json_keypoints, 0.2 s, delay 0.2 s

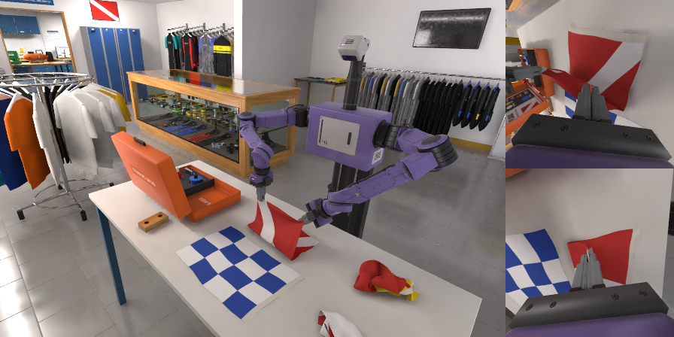R 480 -140 136, 0 0 -100, -99 11 0, 3. L 485 96 132, -5 -67 -74, 18 72 -67, 6. Base. Camera 1297 604 776, -65 -64 -41, -71 71 2
{"right": {"points": [480.2, -140.1, 256.1, 491.3, -141.0, 136.1, 468.9, -138.5, 136.1]}, "left": {"points": [491.1, 176.7, 220.8, 487.5, 105.5, 123.4, 482.9, 86.6, 140.9]}, "base": [0.0, 0.0, 0.000]}

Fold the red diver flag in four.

{"right": {"points": [435.8, -129.1, 216.0, 446.2, -130.3, 95.9, 425.0, -127.1, 96.0]}, "left": {"points": [459.4, 188.2, 185.5, 452.0, 115.6, 89.7, 447.7, 101.3, 103.0]}}
